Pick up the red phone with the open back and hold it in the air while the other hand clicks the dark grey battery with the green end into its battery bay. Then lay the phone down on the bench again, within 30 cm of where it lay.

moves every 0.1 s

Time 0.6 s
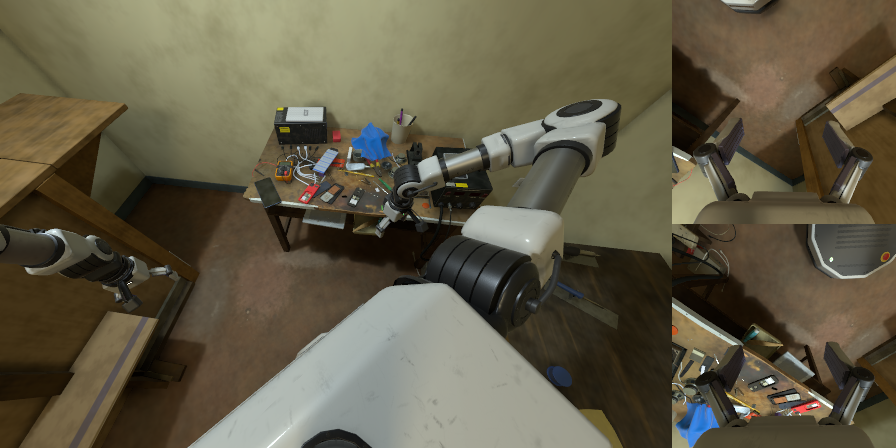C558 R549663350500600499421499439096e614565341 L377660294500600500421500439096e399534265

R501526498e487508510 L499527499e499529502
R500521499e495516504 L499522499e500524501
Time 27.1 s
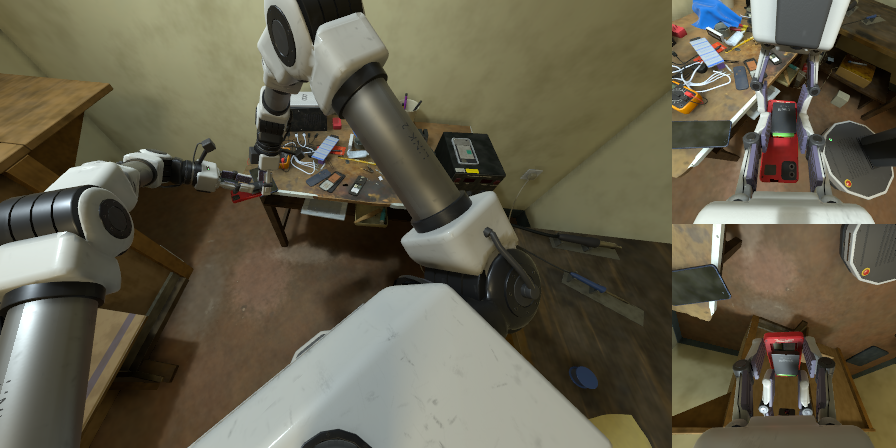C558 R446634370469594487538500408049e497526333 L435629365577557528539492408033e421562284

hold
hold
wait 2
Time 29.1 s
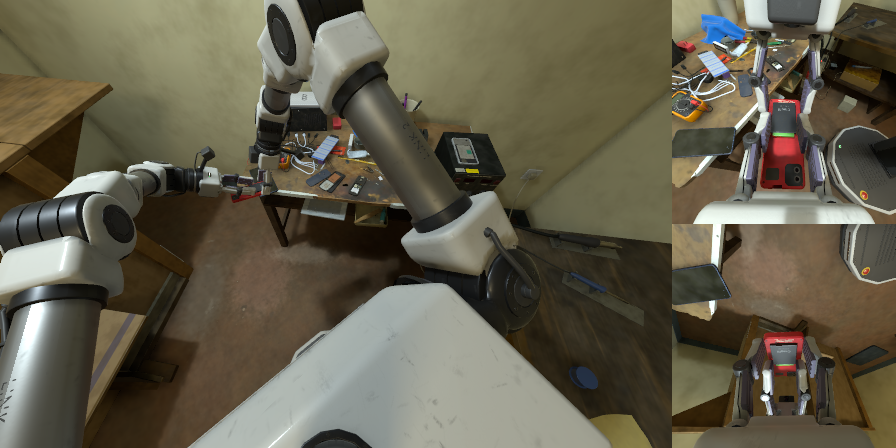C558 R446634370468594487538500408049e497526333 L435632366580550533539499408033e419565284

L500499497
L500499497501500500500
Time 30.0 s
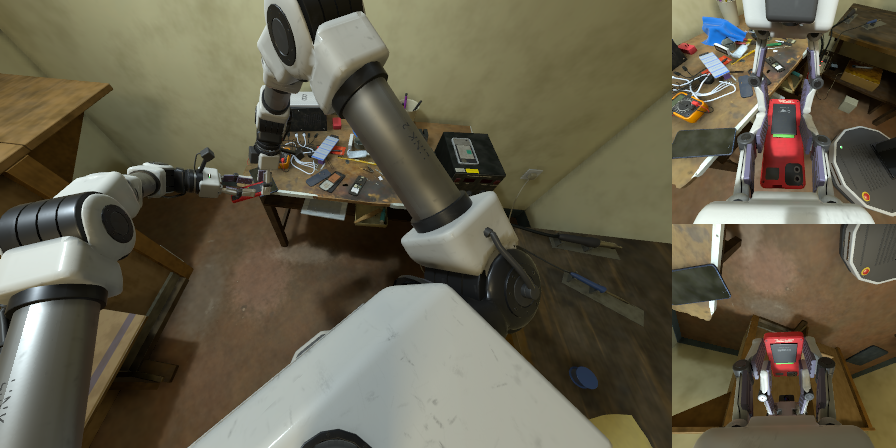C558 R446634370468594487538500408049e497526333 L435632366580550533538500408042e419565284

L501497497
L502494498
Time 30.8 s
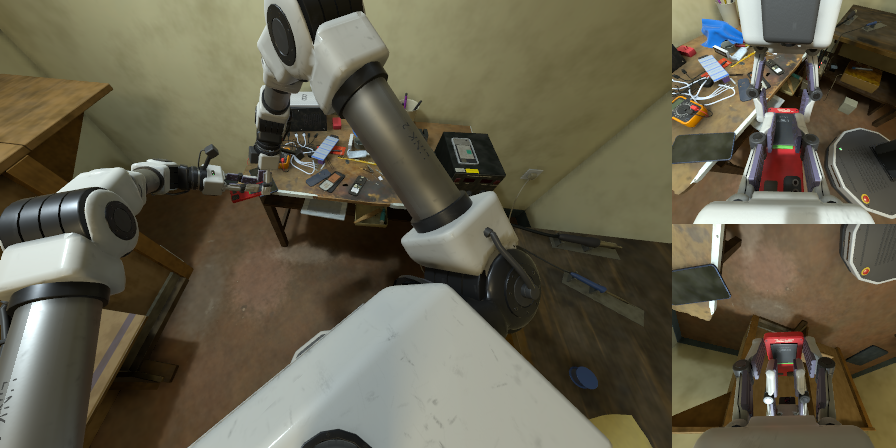C558 R445634370468594487538500408049e497526333 L438630367580550533539500408022e421563284

L501499498500500501478
L501499498
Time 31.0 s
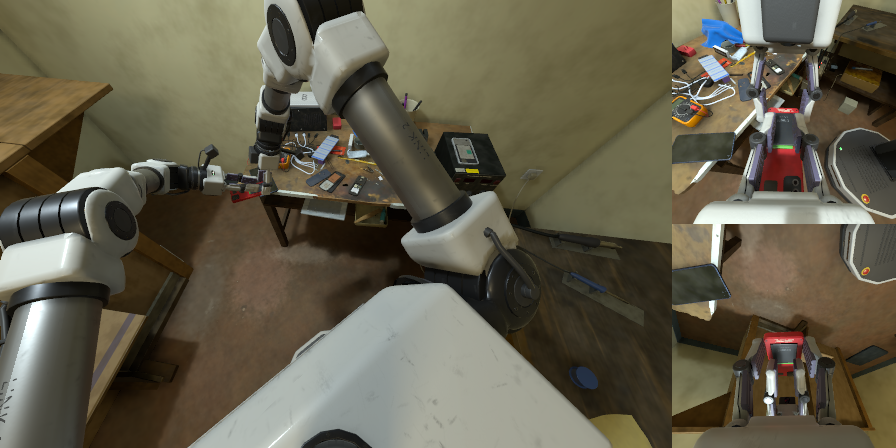C558 R446634370468594487538500408049e497526333 L438631367580550533539500408017e421563284

hold
hold
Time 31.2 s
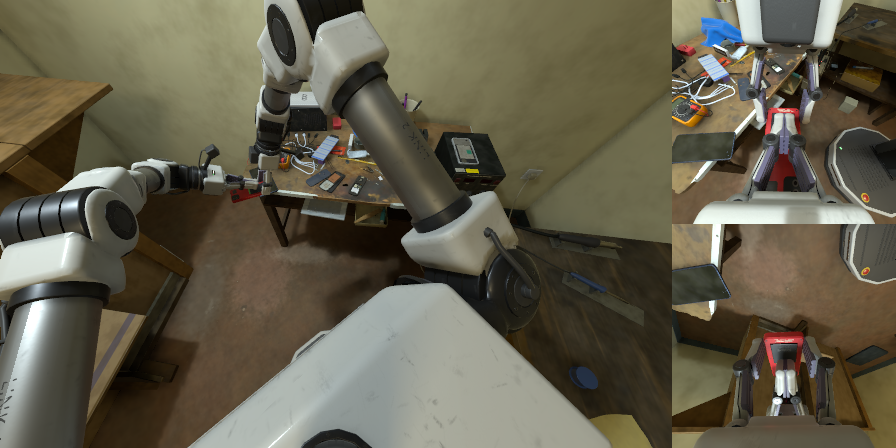C558 R445634370468594487538500408049e497526333 L438631367580551533538500408000e421563284

R500498499 L500500498
L500502498
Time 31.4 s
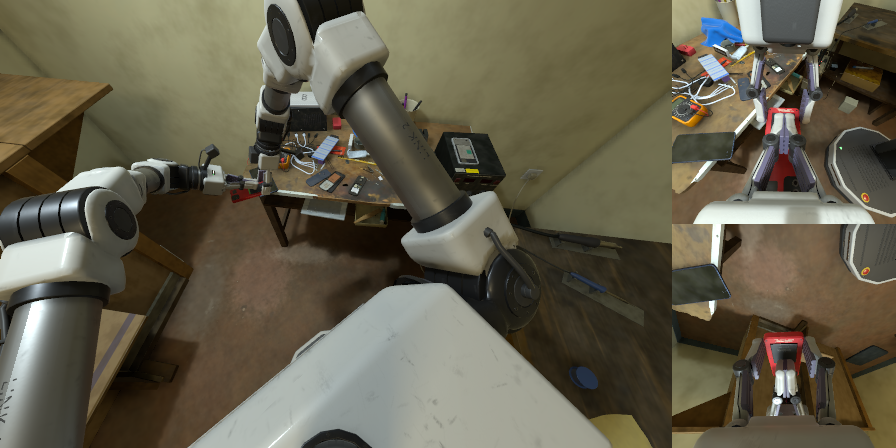C558 R445634370468594487538500408049e497526333 L438631367580551533538500408000e421563284

L500504498
L501505498
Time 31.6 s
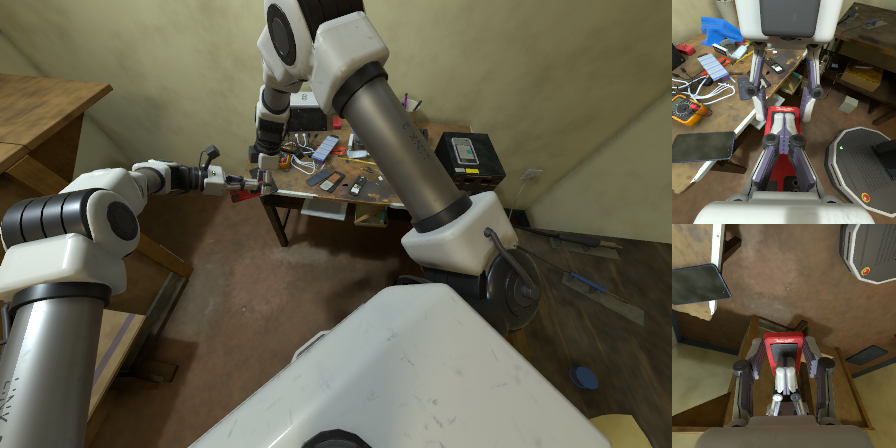C558 R445634370468594487538500408049e497526333 L438632367580551533538500408000e421564284

L501504498
L501503497
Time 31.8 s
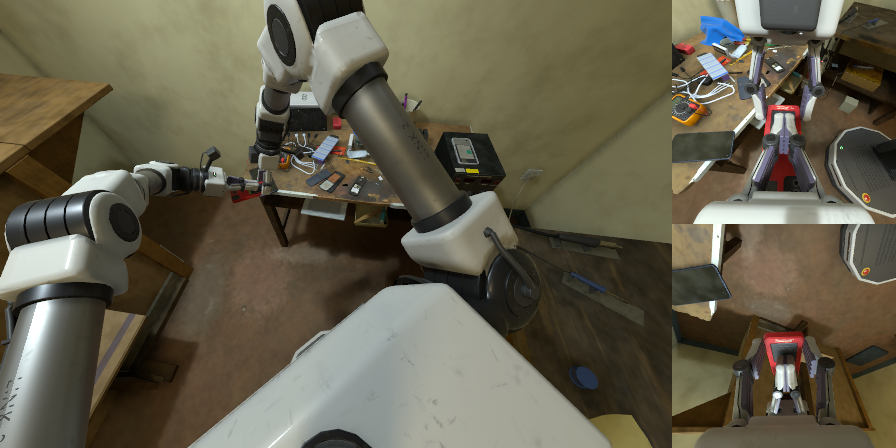C558 R446634370469594487538500408049e497526333 L438633367580551533538500408000e421565284

hold
L501498497
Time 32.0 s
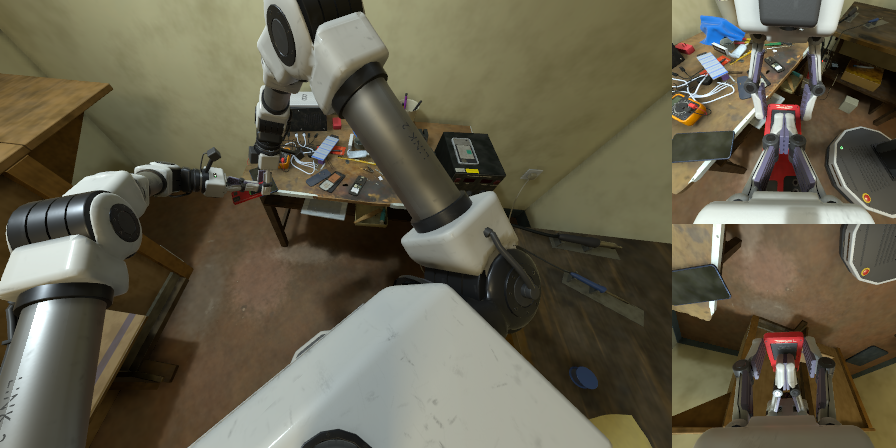C558 R445634370469594487538500408049e497526333 L438633367580551533539500408000e421565284

L498493497
L494488496
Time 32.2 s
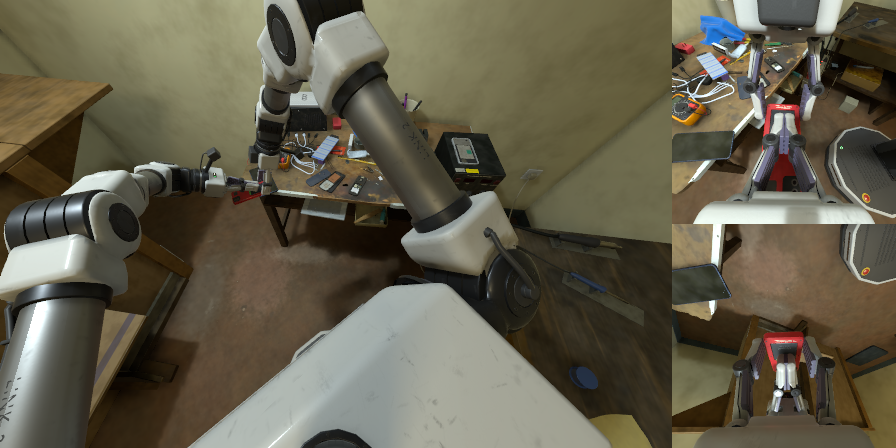C558 R445634370468594487538500408049e497526333 L438633366580551533539500408000e421564284

L489487493
L484489491
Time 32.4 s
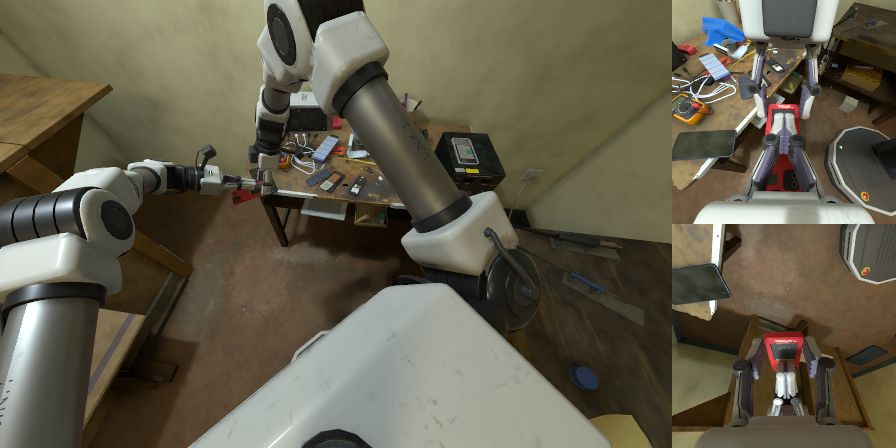C558 R445634370468594487538500408049e497526333 L436630366579551533539500408000e420562284

L485493491
L490496494
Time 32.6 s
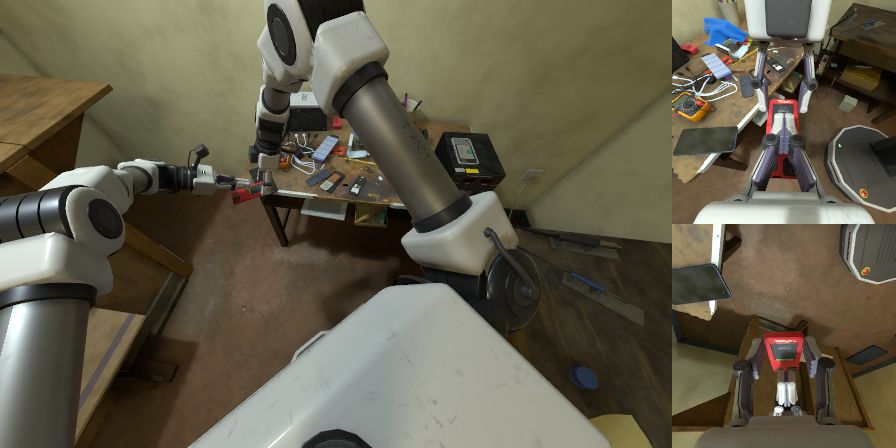C558 R445634370468594487538500408049e497526333 L433628364579551534539500408000e418561283

hold
hold
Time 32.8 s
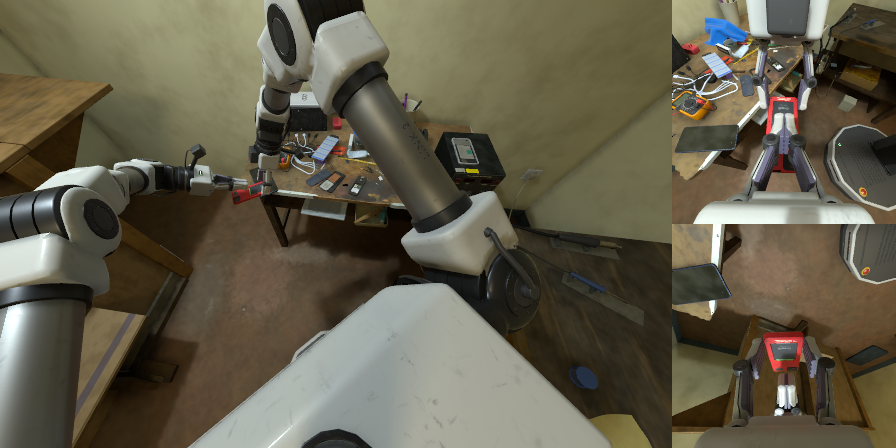C558 R446634370468594487538500408049e497526333 L432628364580551533539500408000e418561283

hold
hold
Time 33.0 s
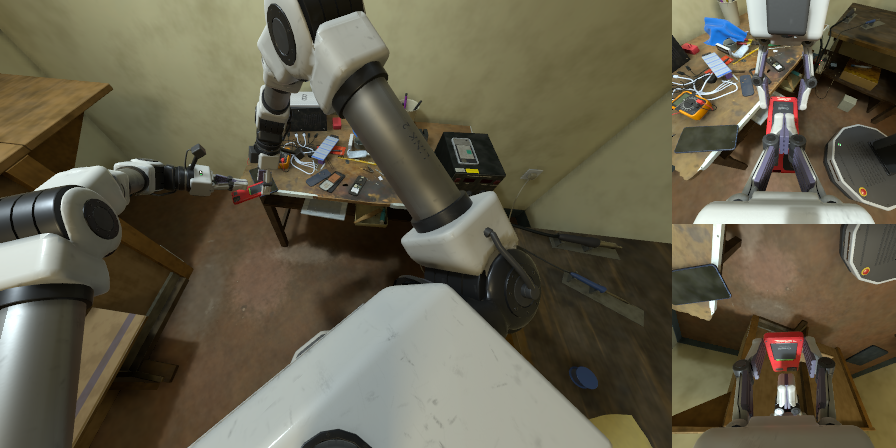C558 R445634370468594487538500408049e497526333 L432628364580551533539500408000e417561283

R505499501500501500500 L496495496
R510501504500503499500 L491491494500500500536
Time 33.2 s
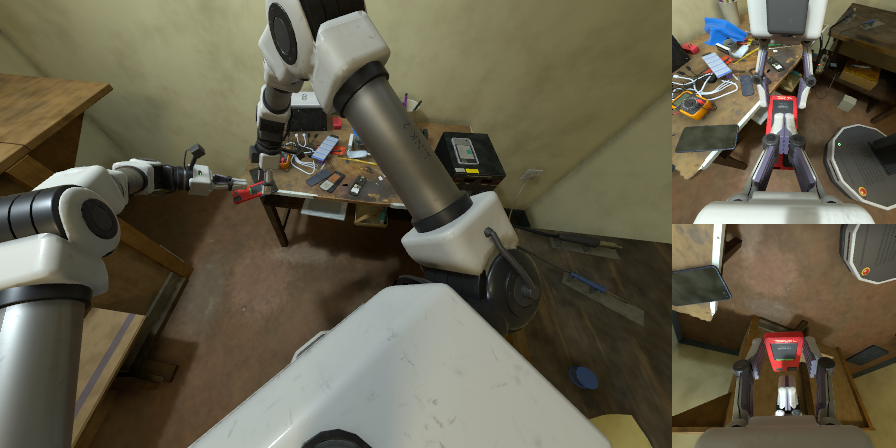C558 R447634371468594487538500407049e498526333 L431627363580551533539500408000e417561283

R514506510499511495500 L483484491
R515512515498520491500 L477479488500500500540
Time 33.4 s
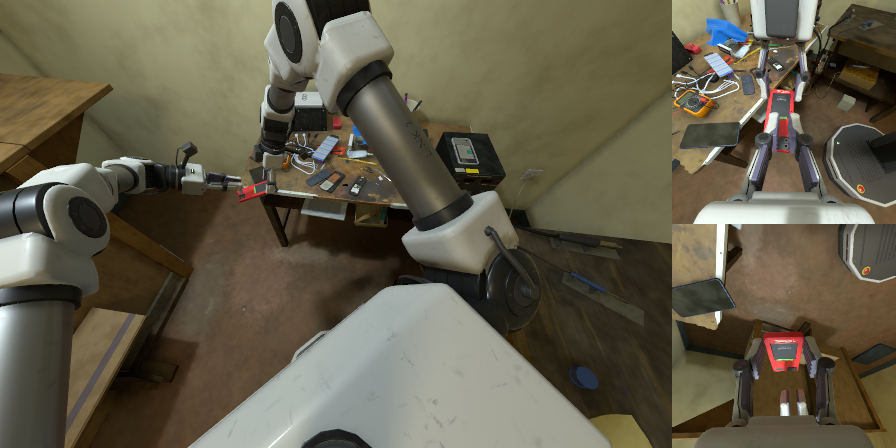C558 R449635373471595488529497404049e499526335 L427624362579551533539500408023e415559282

R512518519497531488500 L473476487500500500540
R508523521498538486500 L475479488500501499540
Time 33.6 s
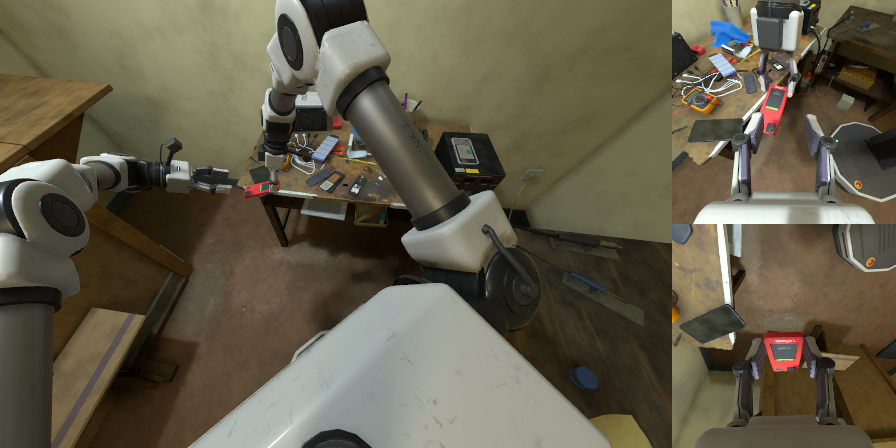C558 R452639377477597492507493400049e499529337 L422620359579551534539500408055e413555280

R505524522500541486500 L483485491500501500540
R505525523503543487500 L490492494500500500533
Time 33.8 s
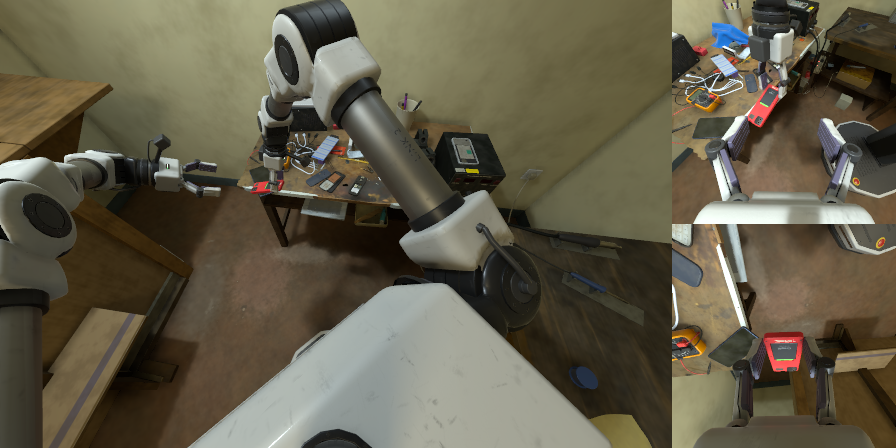C558 R453645382485599497478494403049e497534338 L419617358580551533538500408095e411554278

R505524524506543490500 L497496496500500500500
R505524524508544492500
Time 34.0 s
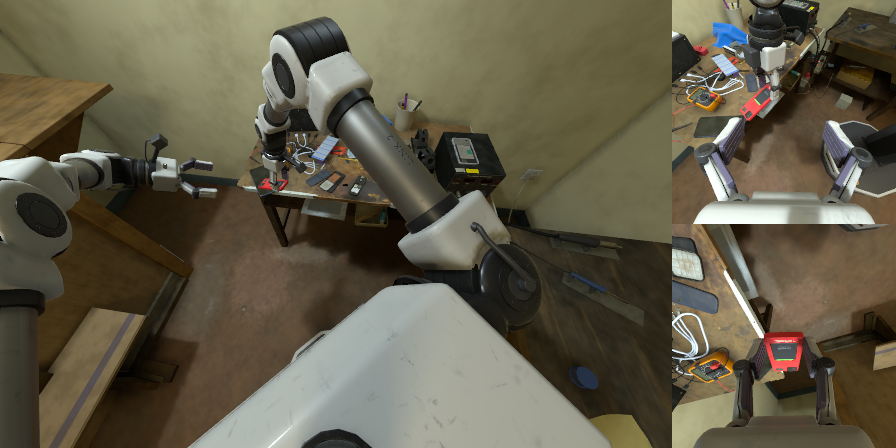C558 R454650387492600504451500413049e495539339 L418617358580550533539500408096e410553278

R504523524510544494500
R503522524511544497500
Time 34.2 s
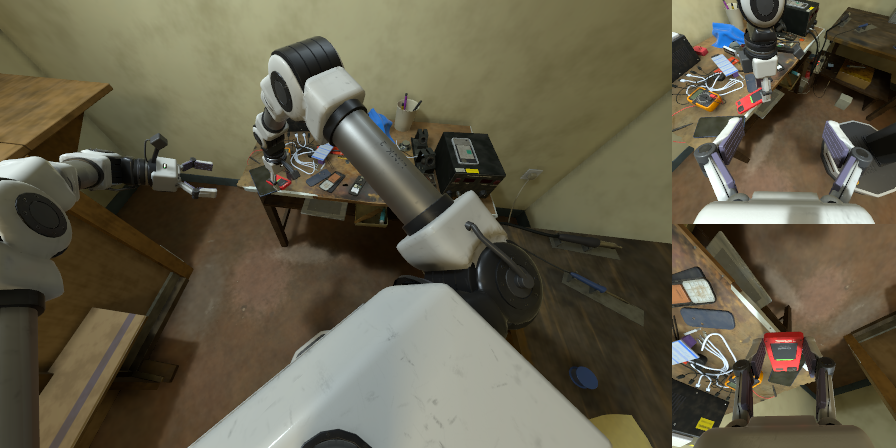C558 R454654392499599512427507432049e492544340 L418617358580550533538500408096e410553278

R502521524513543500500
R502521524515542502500
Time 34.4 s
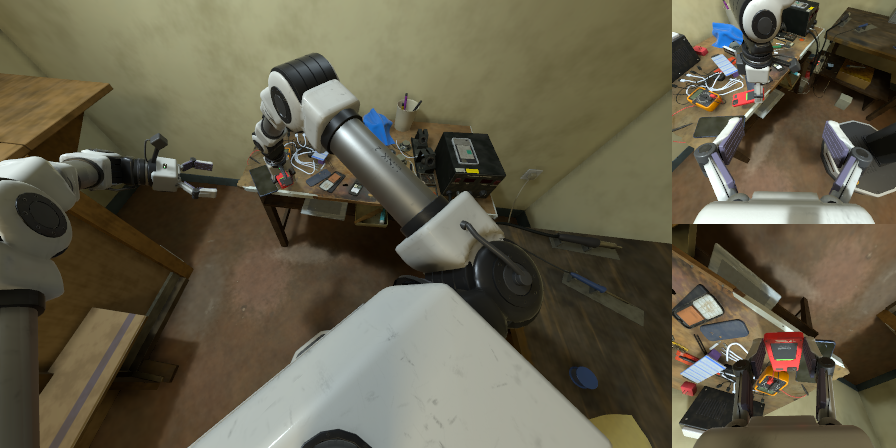C558 R455659397503598519411511456049e491550341 L418617358580550533538500408096e410553278

R501520524516541505500
R500520523517540508500
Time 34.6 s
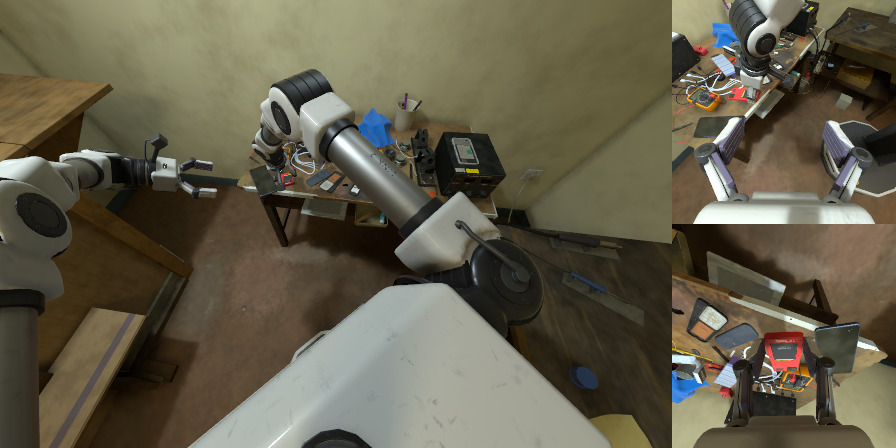C558 R455663402506596528402511484049e490556341 L418617358580550533538500408096e410553278

R499521520516536509500
R499524516514530509500
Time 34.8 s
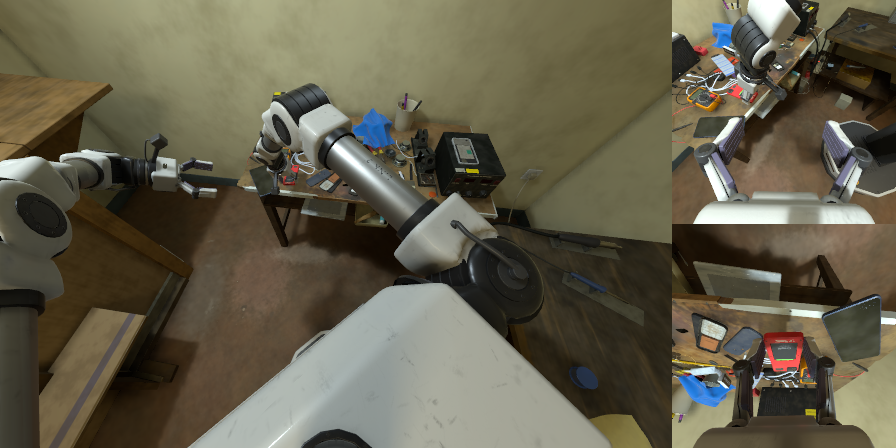C558 R455667406509593536401506509049e489561342 L418617358580550533538500408096e410553278

R499528510510519506500
R499529504506509504500
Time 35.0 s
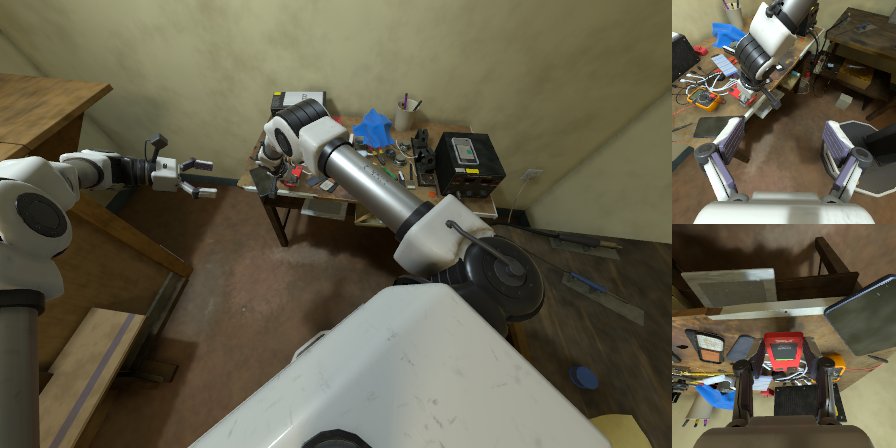C558 R455673408510591540402502520049e488568342 L418617358580550533538500408096e410553278

R499526500
R500519499502501501500
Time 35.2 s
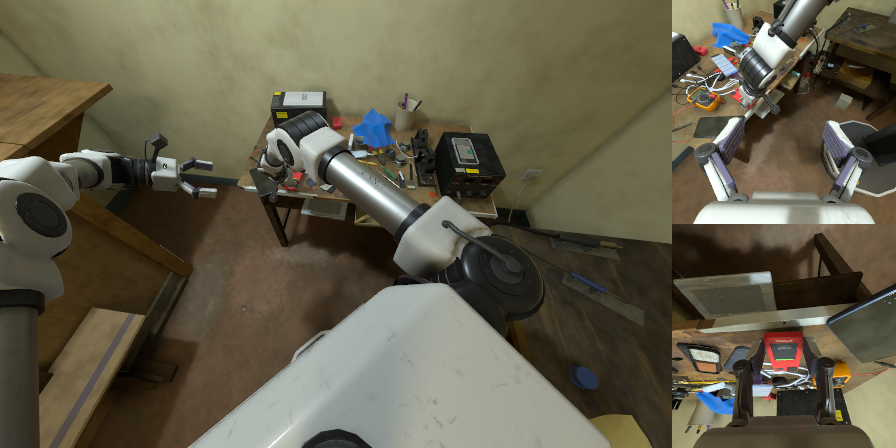C558 R454678408509591541402500522049e488574342 L418617358580550533538500408096e410553278

R500511498
R501506498
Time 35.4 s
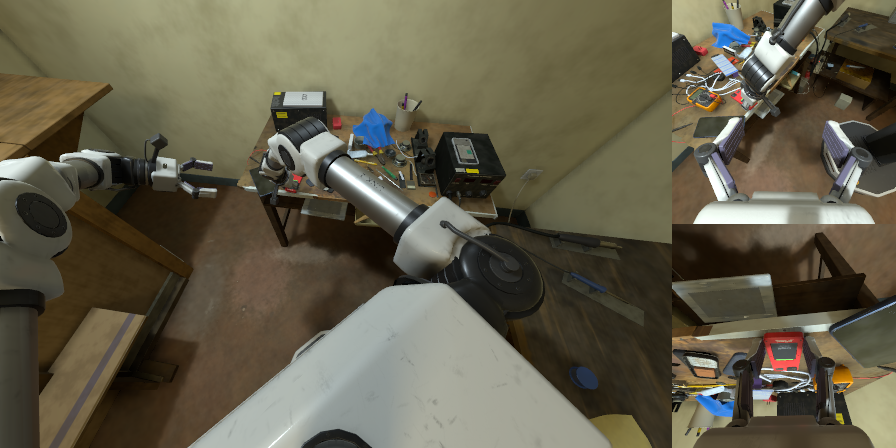C558 R454681408509591541402500522049e488577342 L418617358580550533538500408096e410553278

hold
hold
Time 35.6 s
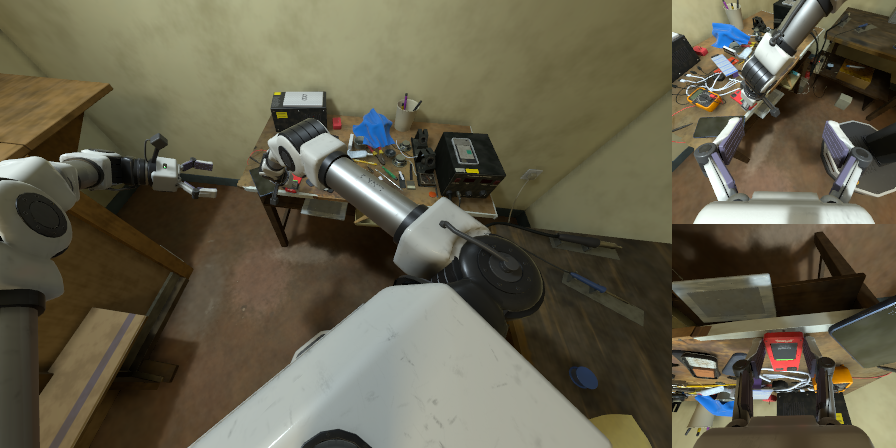C558 R454681409509590542402500522049e488577342 L418617358580550533538500408096e410553278

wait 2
L501499499
hold
